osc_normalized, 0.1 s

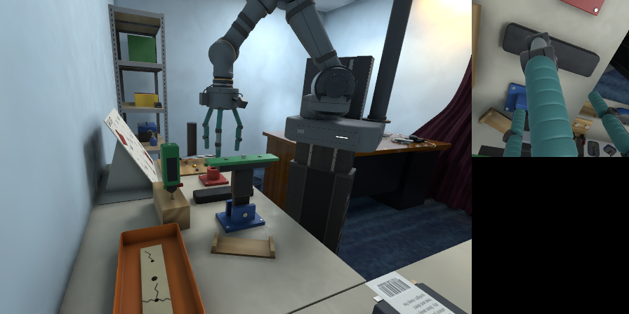R 339 -223 975, 1 1 -100, -85 -53 -1, 104. Base. Camera 908 242 1169, -78 -55 -28, -59 81 5

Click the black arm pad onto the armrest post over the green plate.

[-0.022, 0.001, -0.101, 0.004, 0.009, 0.118, -0.63, 0.000, 0.000, 0.000]
